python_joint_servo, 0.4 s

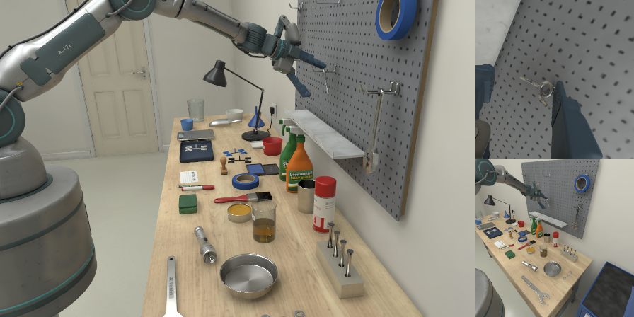R joints 19 50 64 95 -20 -9, 866 -374 493, 69 -60 -40, 44 -8 89, 90. Torso joints 449. Camera -217 -880 644, 73 58 -37, 61 -79 -3
arm.servo_j([0.328, 0.867, 1.109, 1.655, -0.351, -0.157])
arm.gripper.move(0.090)
torso.move(0.449)

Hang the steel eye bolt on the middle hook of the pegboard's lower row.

arm.servo_j([0.319, 0.816, 1.173, 1.633, -0.360, -0.131])
